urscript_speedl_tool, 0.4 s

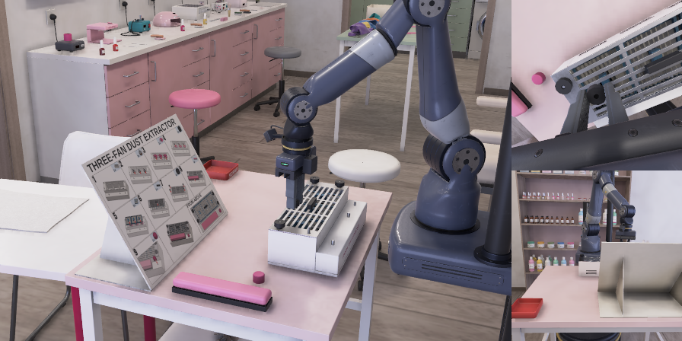R 98 573 1324, 0 100 1, 51 -1 86, 23. Base. Camera 718, 1 35 94, 100 -2 0

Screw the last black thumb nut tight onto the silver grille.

speedl(in_tool([-0.121, -0.084, -0.019, -0.01, 0.01, -0.76]), a=5)
rq_move(224)
set_base([0.000, 0.000, 0.000])
